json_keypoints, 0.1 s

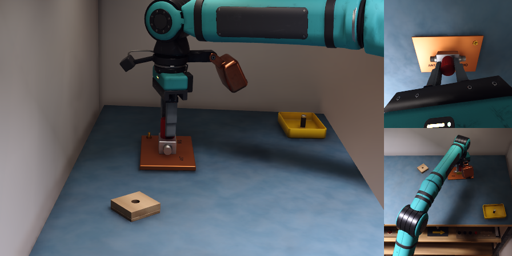R 873 -487 861, 0 0 -100, 18 -98 0, 29. Camera 950 759 1278, -10 -94 -32, -100 9 4
{"arm": {"points": [872.5, -486.6, 980.8, 868.3, -462.5, 860.8, 877.0, -510.7, 860.8]}}

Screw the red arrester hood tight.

{"arm": {"points": [873.1, -486.3, 979.0, 871.4, -476.3, 859.0, 874.6, -496.1, 859.0]}}
